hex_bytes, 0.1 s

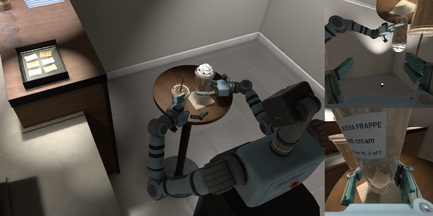R 242 1074 1083, -97 21 12, 14 7 99, 68. L 178 921 833, 70 16 70, -71 7 70, 120. Camera 1305, 3 75 66, 100 -4 0

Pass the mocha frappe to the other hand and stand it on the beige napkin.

7C781180A800800800786800800800800800800001
